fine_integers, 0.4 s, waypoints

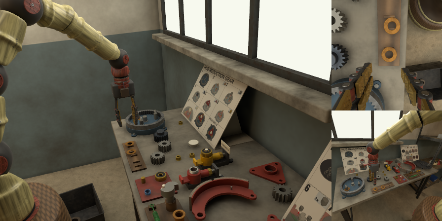R 574 158 924, 0 1 -100, -94 35 0, 53. Camera 20 -829 1432, 57 72 -39, 76 -64 -8
57369,15848,92385,-17922,25773,83,5308

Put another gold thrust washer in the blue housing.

56356,14984,86624,-17530,26203,30,5309
